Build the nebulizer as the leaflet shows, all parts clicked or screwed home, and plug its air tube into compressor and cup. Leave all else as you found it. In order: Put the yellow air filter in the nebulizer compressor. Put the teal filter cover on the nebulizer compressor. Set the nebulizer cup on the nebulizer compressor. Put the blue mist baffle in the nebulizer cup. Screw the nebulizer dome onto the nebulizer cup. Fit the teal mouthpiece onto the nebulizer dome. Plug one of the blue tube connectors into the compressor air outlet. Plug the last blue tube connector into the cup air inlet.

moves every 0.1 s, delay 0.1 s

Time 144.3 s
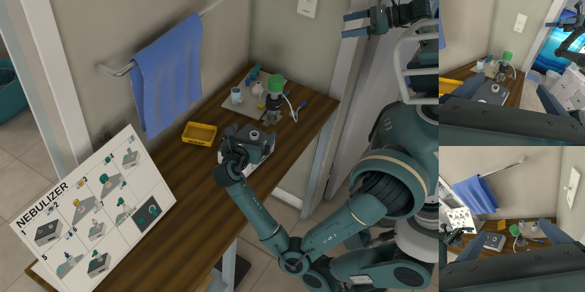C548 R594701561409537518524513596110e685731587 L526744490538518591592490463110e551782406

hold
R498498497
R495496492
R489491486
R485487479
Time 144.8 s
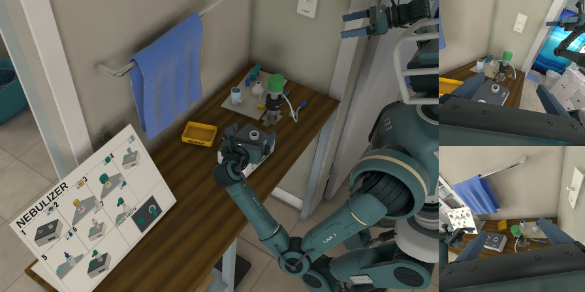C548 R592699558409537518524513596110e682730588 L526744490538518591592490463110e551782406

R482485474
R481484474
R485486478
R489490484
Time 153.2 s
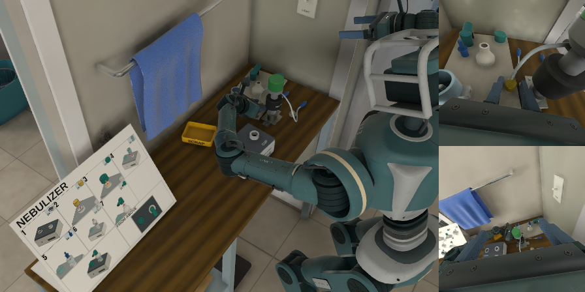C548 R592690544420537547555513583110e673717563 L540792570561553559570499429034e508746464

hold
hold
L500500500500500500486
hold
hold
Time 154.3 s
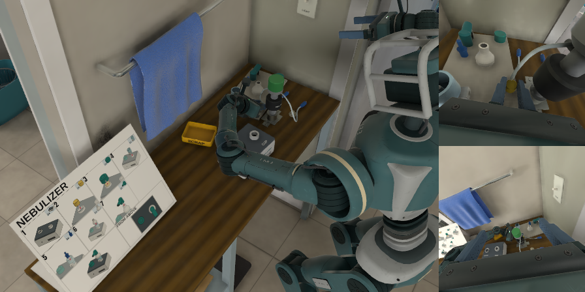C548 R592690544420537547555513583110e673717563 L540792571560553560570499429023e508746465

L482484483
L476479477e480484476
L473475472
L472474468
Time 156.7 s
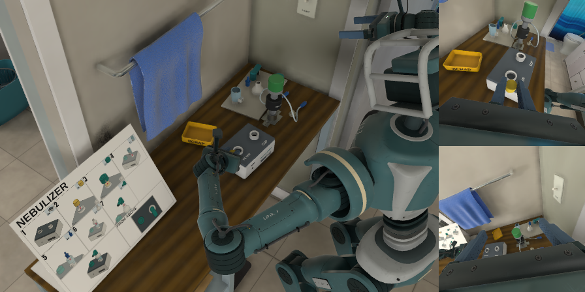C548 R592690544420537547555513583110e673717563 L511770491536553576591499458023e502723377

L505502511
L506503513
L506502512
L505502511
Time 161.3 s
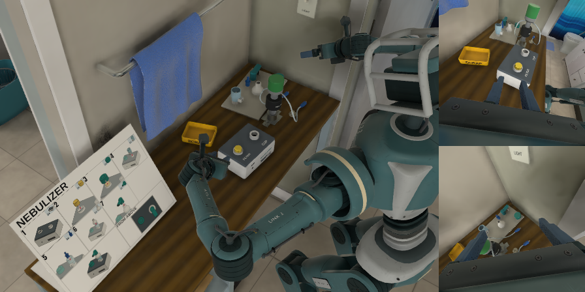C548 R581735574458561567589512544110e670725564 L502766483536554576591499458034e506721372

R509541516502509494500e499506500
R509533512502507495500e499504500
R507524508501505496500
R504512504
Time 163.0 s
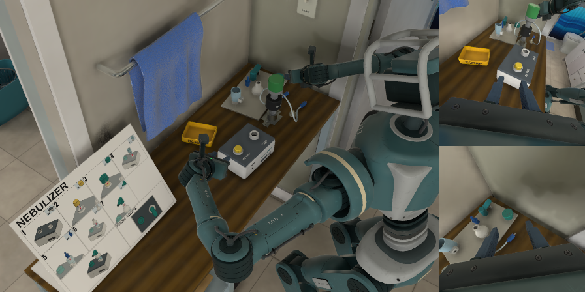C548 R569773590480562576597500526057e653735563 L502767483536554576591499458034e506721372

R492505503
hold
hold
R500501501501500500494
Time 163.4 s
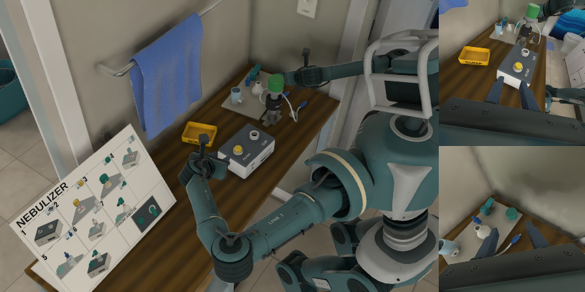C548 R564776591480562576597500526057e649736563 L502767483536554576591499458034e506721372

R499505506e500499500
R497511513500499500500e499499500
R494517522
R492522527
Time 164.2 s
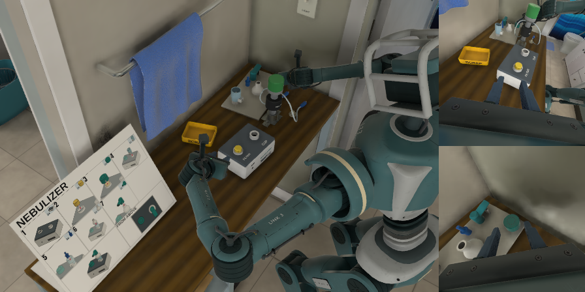C548 R560788606479561576596499527051e646740561 L502767483536554576591499458034e506721372

R495514518
R496511515500500500500
R498507508
hold
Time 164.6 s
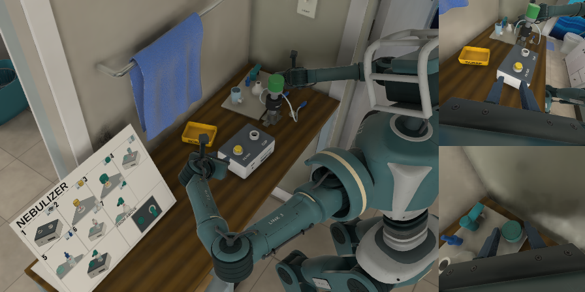C548 R558794614479561576596499527051e642743560 L502767483536554576591499458034e506721372

hold
R500499500
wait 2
R500500500500500500479
hold
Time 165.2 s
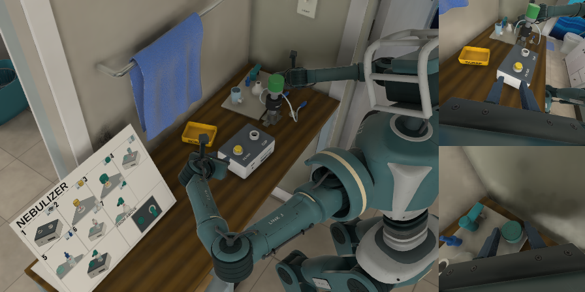C548 R558794613479561576596499528051e642743560 L502767483536554576591499458034e506721372

hold
hold
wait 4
R500496500
R500488500
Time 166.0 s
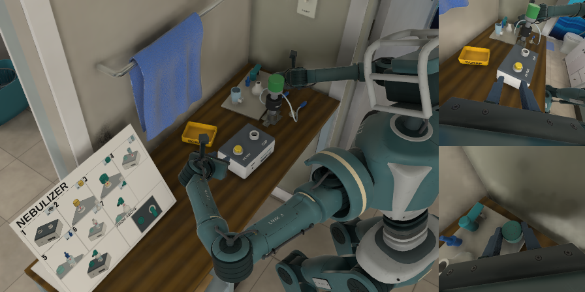C548 R558794613479561576596499528039e642743560 L502767483536554576591499458034e506721372

R500475500
R499463498
R498455494500498500500
R495453486500495500500e507475506
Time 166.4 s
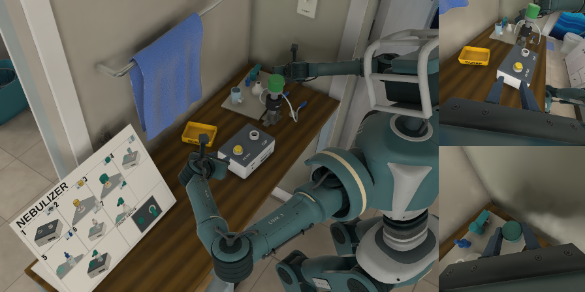C548 R557784613479561576596499528039e643739561 L502767483536554576591499458034e506721372

R492455477500491500500
R489459470500487499500
R488463466500485500500
R488464465500485500500
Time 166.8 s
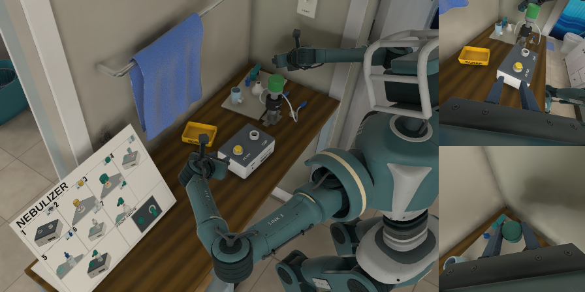C548 R554765604469561573592499540039e646729563 L502767483536554576591499458034e506722372

R487464463499485500500
R486465462499485500500
R486468460500484500500
R486472458500484500500
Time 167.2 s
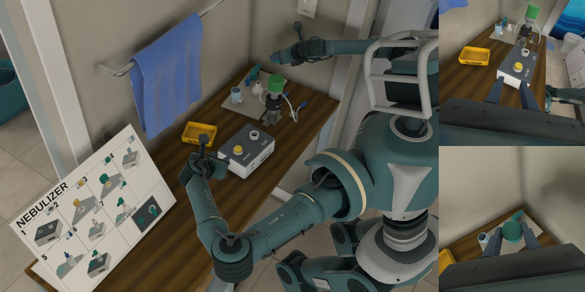C548 R549749588453562563580499560039e649722564 L502767483536554576591499458034e506722372

R486477455500484500500e496487499
R485482452500484500500e492487498
R484488450500484500500
R484494449500485500500
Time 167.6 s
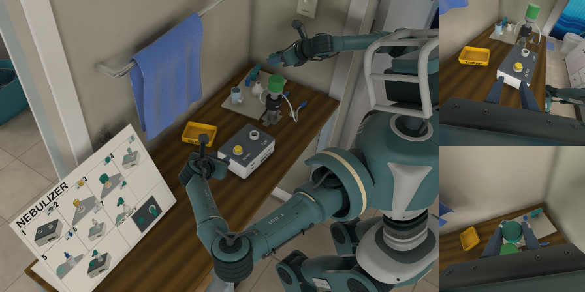C548 R543738568439562551563499577039e647717563 L502767483536554576591499458034e506721372

R484500448500485500500
R485506449500484500500
R485514450499484500500
R486520452499484500500
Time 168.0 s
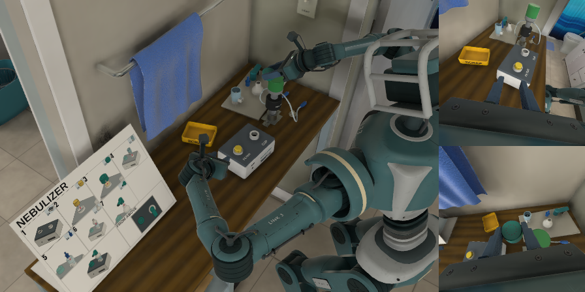C548 R536738545429562535544499590039e640717562 L502767483536554576591499458034e506721372

R487525454500484500500e485513496
R488530457500484500500e486515495
R489533460500484500500e487517495
R489535461500485500500
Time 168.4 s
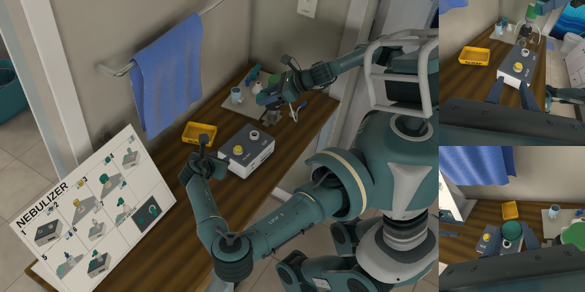C548 R531748525423562517521499598039e633722560 L502767483536554576591499458034e506721372

R490534462500485500500
R491532464499486500500
R492528470499488500500
R494520479500492500500
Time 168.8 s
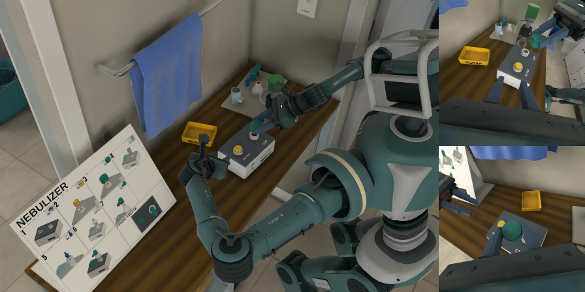C548 R526763508422562499498500600039e627732557 L502767483536554576591499458034e506722372

R497512487500495500500
R499504495
hold
hold
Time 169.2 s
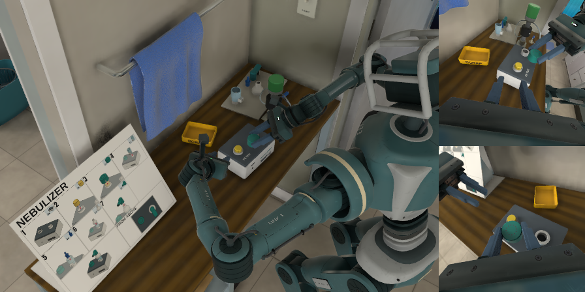C548 R525769501422562492490500599039e625735555 L502767483536554576591499458034e506722372

R500500500
R499500500
R494501499e495496498
R488502499
R485502498
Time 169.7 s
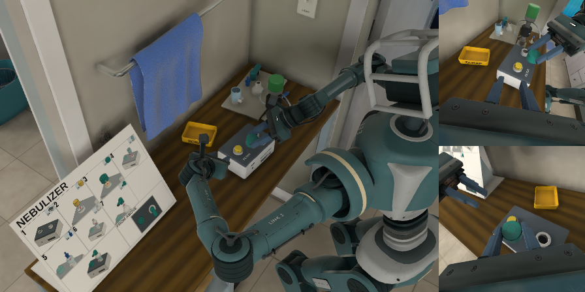C548 R523769501422562492490500599039e624735555 L502767483536554576591499458034e506721372

R486503498
R487502499
R488502499
R490502499
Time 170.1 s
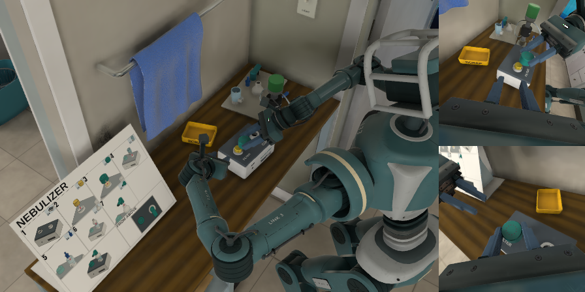C548 R517771500422562492490500599039e619735552 L502767483536554576591499458034e506721372

R491503499500500501500
R493503500
R495503500
R497504500
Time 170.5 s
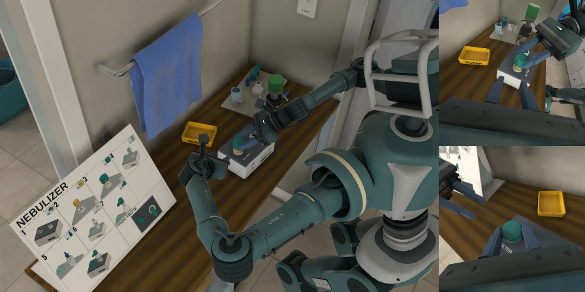C548 R513772500422561492490500599039e616736550 L502767483536554576591499458034e506721372

R499507499
R500508499
R500509500
R500510501
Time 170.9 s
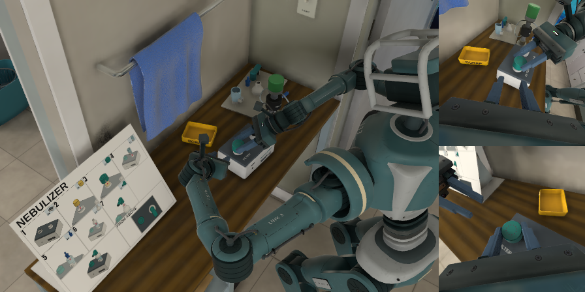C548 R513775500421561492490500599039e616738549 L502767483536554576591499458034e506721372

R500510501
R500509501
R500507500
R501509500
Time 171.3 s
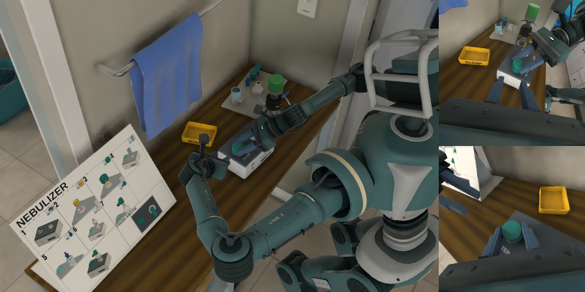C548 R513778500421561492490500599039e616740549 L502767483536554576591499458034e506721372

R501512500
hold
hold
R501512501
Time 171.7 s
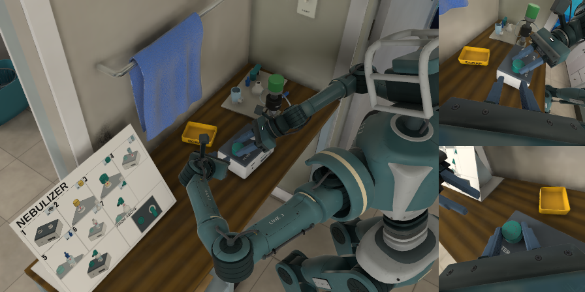C548 R513778500420560492490500599039e617741549 L502767483536554576591499458034e506721372

hold
R501511501e498499499
R500505501
R500500501
R500499501
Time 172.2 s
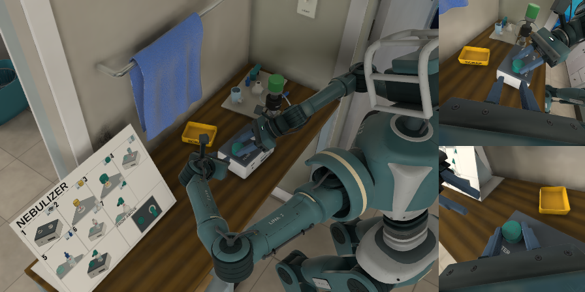C548 R513778500421560492489500599039e617740549 L502767483536554576591499458034e506721372

hold
hold
hold
R500499500500501499512 L500500500501500500520
hold
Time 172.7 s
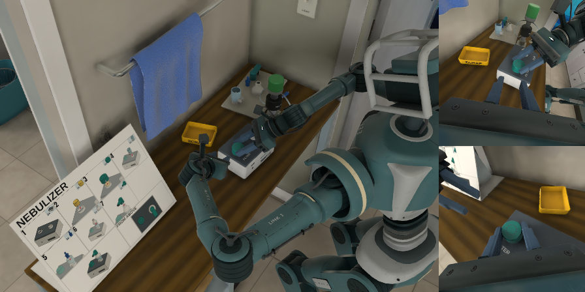C548 R513778500421561492489500599039e616740549 L502767483536554576591499458034e506721372

L500501500500500500500
hold
R501500500 L500500502
R505497501 L501499509499499500500
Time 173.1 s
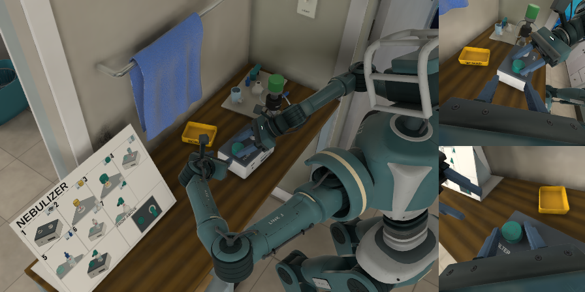C548 R513778500421561493490500600051e616740549 L502767483536554576590499457054e506721372

R509493501 L503498518499497501500
R513491499 L506498532498495501500
R516490497 L507497543497494501500
R519489496 L507496549496493501500
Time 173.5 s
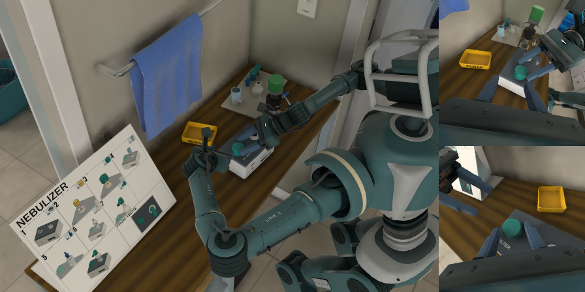C548 R515776500421561493490500600051e618739551 L503766488533555577592499460054e502723377

R522488492 L508495551496492501500e479505544
R523490485 L509495552497491502500e481500549
R522495479 L508496551497492502500
R522498475e497501498 L507497551496492501500
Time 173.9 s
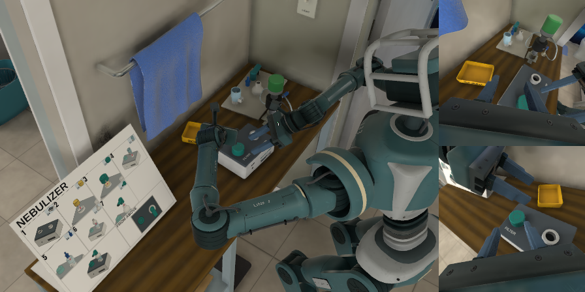C548 R526770496421561493490500600051e622737553 L507764513523560577596500471054e493725396

R522498474 L508498551496492501500
R522498475 L508501551496492501500
R522498474 L508505551496491500500
R521498475 L508510551496491500500
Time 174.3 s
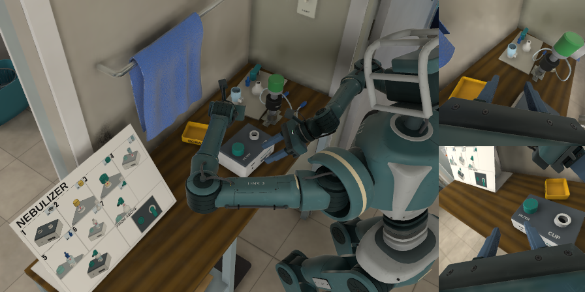C548 R536769485421561493491500600051e620739552 L510763536514565575598500482054e489724420

R519498477e489501493 L508513549496492501500
R516498480 L507516546496492501500
R514499483 L506517542497492501500
R512499487500499499500 L505515532498494500500
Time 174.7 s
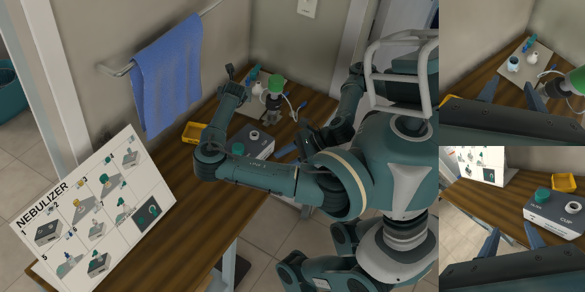C548 R543768476421561492491500600051e616740549 L513767555506568573600500493054e494725445

R509499490 L503510521498496500500
L501505510
R501500498
L499501499
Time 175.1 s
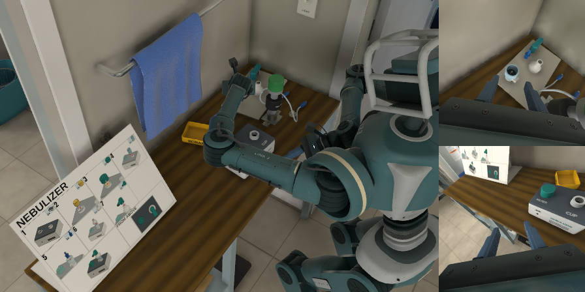C548 R548767471422562492490500599051e614741547 L516772568500571570600500501054e499727456

hold
hold
hold
L500505505500500500494
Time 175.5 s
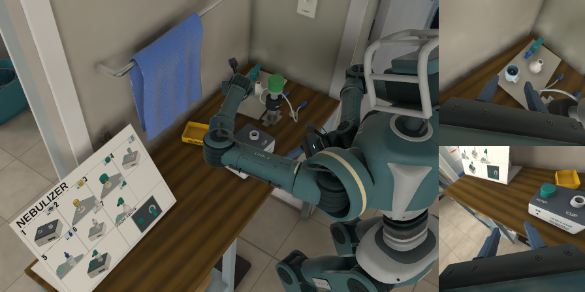C548 R548767471422562492490500599051e614741547 L515773568500571570600500501054e499727456

L500510510500501500500
L501516516
L500519519501501500500
L501520519
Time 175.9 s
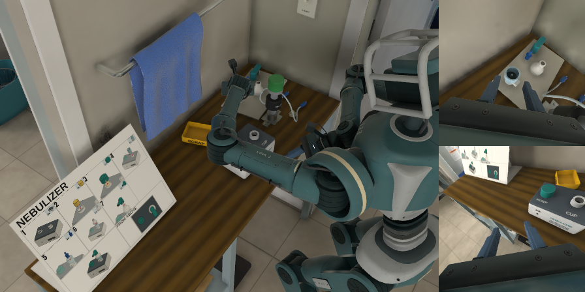C548 R548767471422562492490500599051e614741547 L516778573501571571600500499048e501729460

L500517517
L500514514
L500510511
L500506506
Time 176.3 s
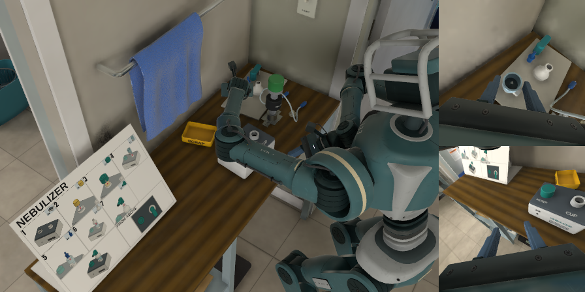C548 R548767471422562492490500599051e614741547 L515785580501571571600500499048e506734467

L500502502
hold
hold
L500500500500500500479
hold
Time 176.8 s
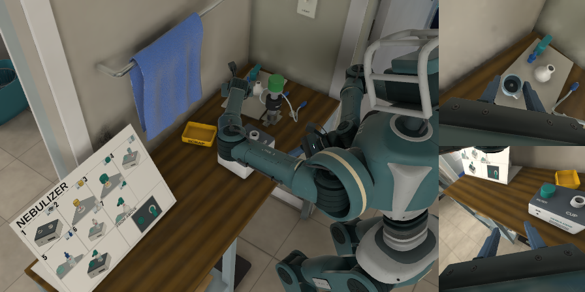C548 R548767471422562492490500599051e614741547 L516786581501570571600500499048e508735468

hold
hold
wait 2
L500498500
L500491500
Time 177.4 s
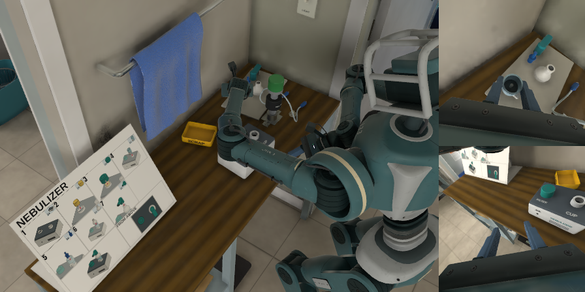C548 R548767471422562492490500599051e614741547 L515786581501570571600500499036e508735468

L500482499
L502473492500501500500
L503466483e485478484
L504467470500502500500
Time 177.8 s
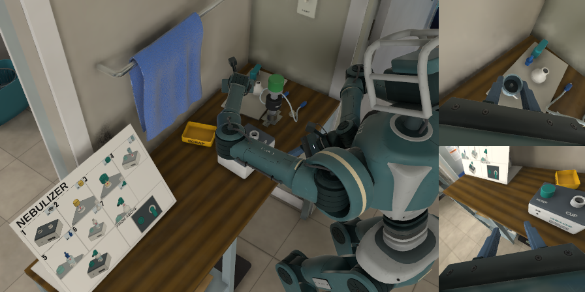C548 R548767471422562492490500599051e614741547 L516779580501570571600500499036e506731467

L507473460500504500500
R500501500 L508479454499504500500
L508482453499504500500
L508487451500504499500
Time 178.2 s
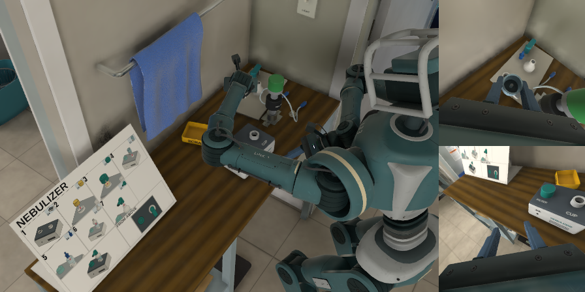C548 R548767471422562492490500599051e614741547 L518766564504570571600500495036e497724452

L508492450500504499500
L508497450499504500500
L509499449499504500500e493496455
L509500449500504500500
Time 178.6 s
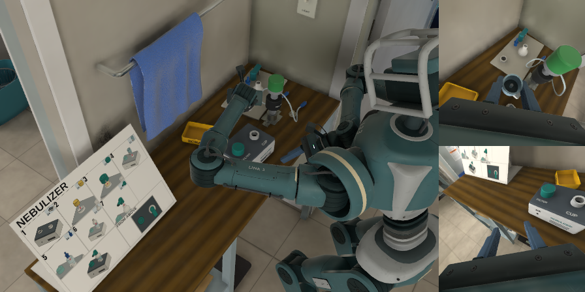C548 R548767471422562492490500599051e614741547 L522762542508570571599500489036e491722433

L508501449500504500500
L508501451500504499500
L507501456499504499500
L506501466499503500500
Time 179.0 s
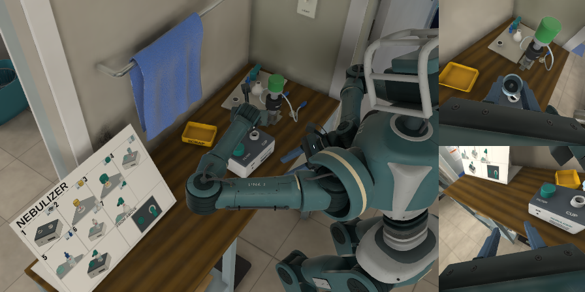C548 R548767471422562492490500599051e614741547 L526762520512570571599500483036e490722412

L504501477500502500500
L502501488
hold
hold
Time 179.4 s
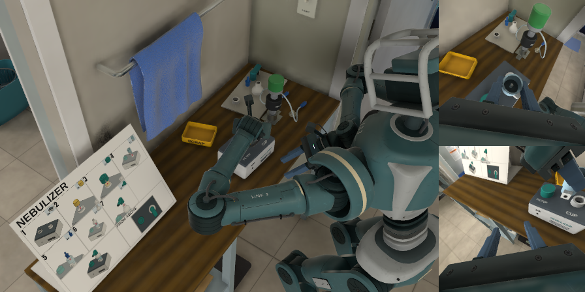C548 R548767471422562492490500599051e614741547 L528762509514570570598500480036e492722401

hold
hold
L501501507
L502502514
L503503515
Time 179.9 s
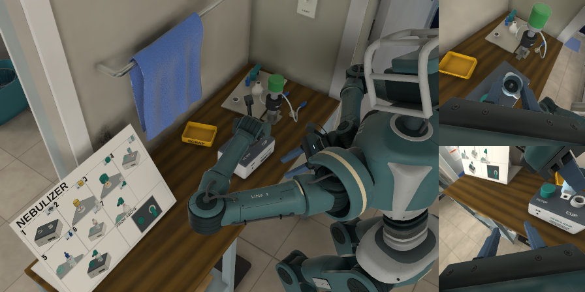C548 R548767471422562492490500599051e614741547 L528762509514570570598500480036e491722402

L503503513
L502502512e497498514
L502502510e498497512
L501502508
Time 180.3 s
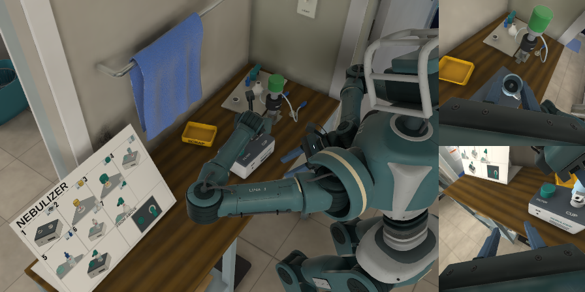C548 R548767471422562492490500599051e614741547 L529764516514570570598500480036e490723409

L501503506
L501505503
L500508501
L500510500
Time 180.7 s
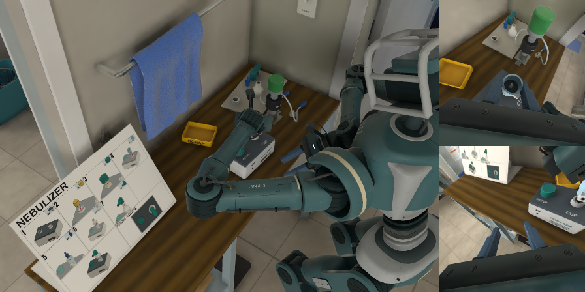C548 R548767471422562492490500599051e614741547 L530765519514570570598500480036e490723413

L500511500
L500510500
L500508500
L500508499
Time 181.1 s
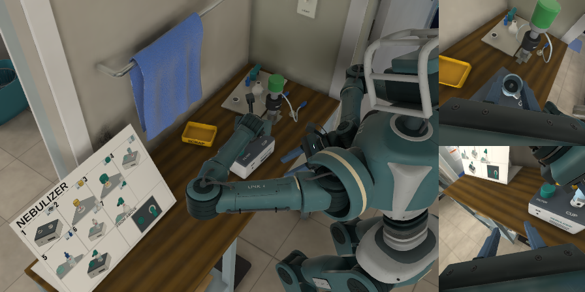C548 R548767471422562492490500599051e614741547 L530769519514570570598500480036e490725413

L500510499
hold
L499510499
hold
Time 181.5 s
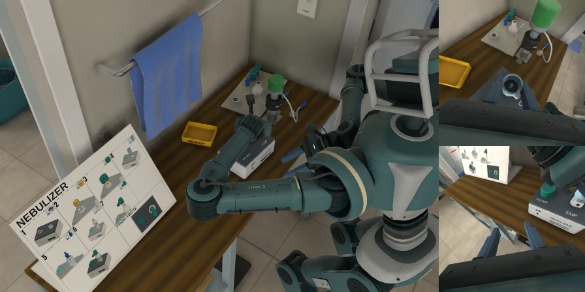C548 R548767471422562492490500599051e614741547 L530770519514569571598500480036e490725413

hold
L500505500
L500500500
L500499500
hold
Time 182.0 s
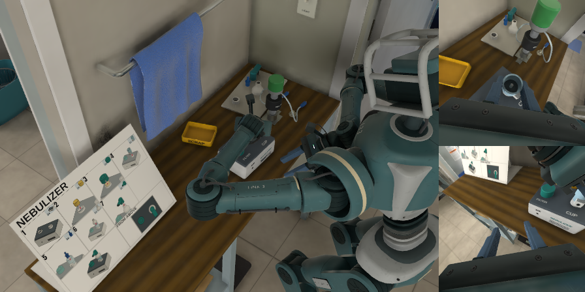C548 R548767471422562492490500599051e614741547 L530770519514570570598500480036e490725413

L500499500499500500500
hold
hold
R500500500500500500473 L500499499499500500512
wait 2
